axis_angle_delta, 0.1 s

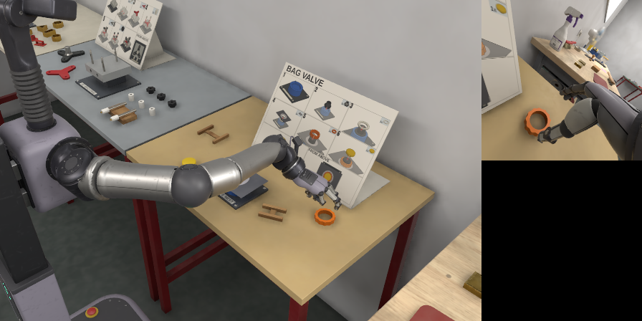R 568 -476 929, 33 -9 -94, 15 -98 14, 75, tips 12 -5 104, 20 83 106, 5 83 105, -8 34 55. Base. Camera -224 -1060 1766, 53 61 -59, 75 -66 -1

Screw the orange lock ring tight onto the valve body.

position: 1.2 0.0 -1.4; rotation: 0.04 0.65 0.76 20.4; gripper: 7.5; thumb: 0.0 0.0 0.0; index: 0.0 0.0 0.0; middle: 0.0 0.0 0.0; ring: 0.0 0.0 0.0
base: 0.0 0.0 0.0
